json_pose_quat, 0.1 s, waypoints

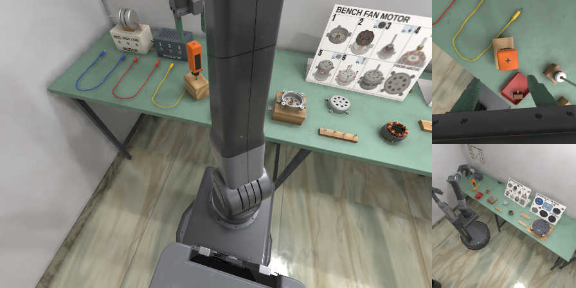R 479 254 1104, 10 6 -99, 75 -67 3, 75. Base. Camera -103 19 1432, 50 13 -86, 26 -97 0
{"arm": {"position": [0.479, 0.254, 1.104], "rotation": [0.008, -0.911, -0.409, -0.060], "gripper": 0.075}, "base": [0.000, 0.000, 0.000]}

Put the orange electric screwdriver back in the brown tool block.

{"arm": {"position": [0.432, 0.226, 1.132], "rotation": [0.021, -0.890, -0.412, -0.195]}}
